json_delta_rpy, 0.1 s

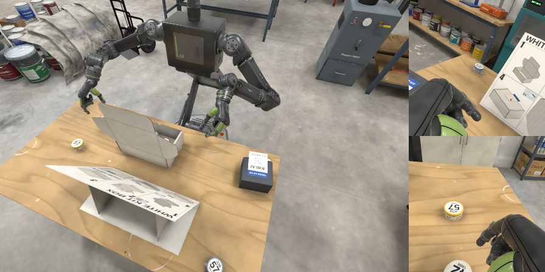R 508 -328 92, 21 35 -91, 86 -51 -1, 44, tips 15 6 124, 15 87 125, 6 43 74, -10 40 66, -21 39 60. L 512 252 181, 65 -50 -57, -62 -79 -1, 15, tips 15 -26 125, 15 -68 126, 7 -44 74, -10 -40 66, -22 -39 59. Base. Camera 974 425 767, -58 -22 -78, -37 93 1

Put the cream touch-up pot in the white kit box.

{"right": {"rotation": {"roll": 0.0, "pitch": 0.0, "yaw": -0.3}}}
